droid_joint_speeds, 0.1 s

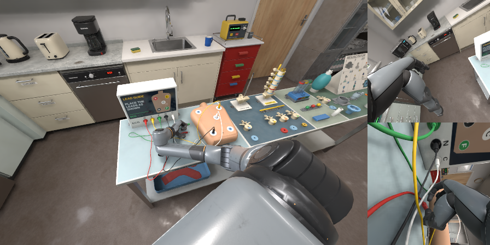R joints 20 29 -45 77 -23 -102 66, 524 -356 16, -31 -64 -70, 77 -60 21, 9, tips 17 28 108, 26 64 109, 6 44 75, -13 40 67. L joints 88 90 -39 108 95 -97 42, 521 295 598, 0 0 -100, -100 0 0, 96, tips 17 13 122, 29 -106 123, 6 -107 125, -18 -107 121. Torso joints 708. Base. Head -36 47. Camera 115 -46 662, 55 -40 -74, -59 -81 0

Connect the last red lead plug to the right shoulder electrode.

[0.01, -0.03, -0.02, -0.09, 0.00, 0.04, 0.04, 0.90, 0.000, 0.000, 0.000, 0.000, 0.000, 0.000, 0.000, 0.000, 0.000, 0.000, 0.000, 0.000, 0.00, 0.00, 0.00, -0.01, 0.00, 0.00, 0.00, 0.00, 0.000, 0.000, 0.000, 0.000, 0.000, 0.000, 0.000, 0.000, 0.000, 0.000, 0.000, 0.000, 0.000, 0.000, 0.000, 0.00, 0.00, 0.00]
